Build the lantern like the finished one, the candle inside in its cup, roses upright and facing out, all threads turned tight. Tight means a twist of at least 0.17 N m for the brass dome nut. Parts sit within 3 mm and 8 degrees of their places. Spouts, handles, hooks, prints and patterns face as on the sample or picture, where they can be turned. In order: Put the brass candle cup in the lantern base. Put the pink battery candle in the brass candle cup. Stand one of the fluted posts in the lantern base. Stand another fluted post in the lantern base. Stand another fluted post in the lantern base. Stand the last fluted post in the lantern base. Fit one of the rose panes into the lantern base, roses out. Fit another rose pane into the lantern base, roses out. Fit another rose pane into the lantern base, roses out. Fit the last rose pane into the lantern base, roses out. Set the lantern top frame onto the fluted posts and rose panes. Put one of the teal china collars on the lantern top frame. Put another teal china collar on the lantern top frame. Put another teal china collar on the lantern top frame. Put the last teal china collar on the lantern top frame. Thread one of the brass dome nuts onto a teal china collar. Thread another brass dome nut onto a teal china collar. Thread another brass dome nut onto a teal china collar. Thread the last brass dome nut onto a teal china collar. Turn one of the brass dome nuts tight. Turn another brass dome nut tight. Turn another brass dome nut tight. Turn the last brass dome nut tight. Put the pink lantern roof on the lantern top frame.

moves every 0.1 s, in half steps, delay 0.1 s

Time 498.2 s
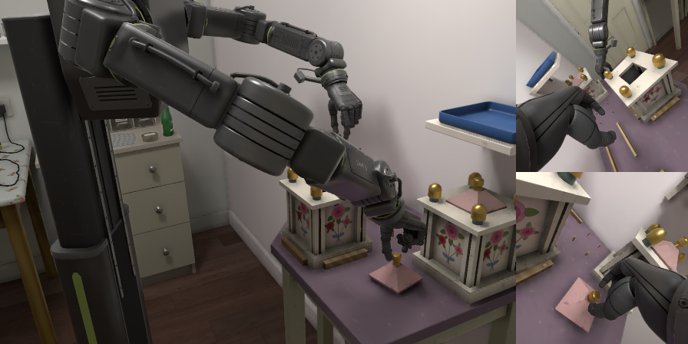C522 R558622438500600500583500555019t513517604i513561605m506536562r492534555l482533550e496537378 L543583512500600500464500593019t513483604i513438605m505464562r492466556l482467550e488523588

hold
hold
R497500498t500503500i500499500
Rt500508500i500493500
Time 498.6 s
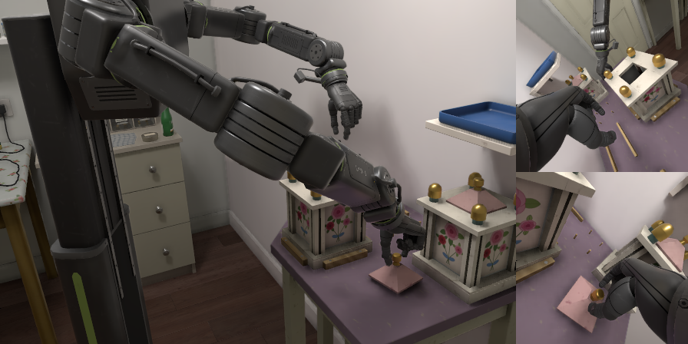C522 R558624438500600500583500555019t513517604i513561605m506536562r492534555l482533550e496539379 L543583512500600500464500593019t513483604i513438605m505464562r492466556l482467550e488523588

Rt500512500i500489500
Ri501490500
Rt500504499i500497499
Rt501507497i501493497m500500498r500500498l500500498
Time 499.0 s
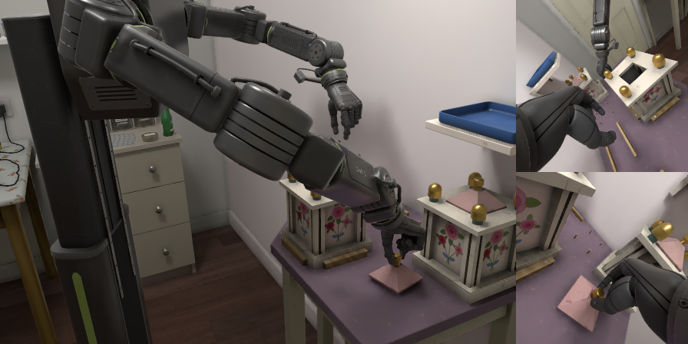C522 R558624438500600500583500555006t513526605i513553606m506536562r492534555l482533550e496539379 L543583512500600500464500593019t513483604i513438605m505464562r492466556l482467550e488523588

Rt501513495i502488495m500500497
Rr500500498
R497496501t501513496i502488496m500500497r500500498l501500498
R497482501t501510497i501490497m500500497r500500498
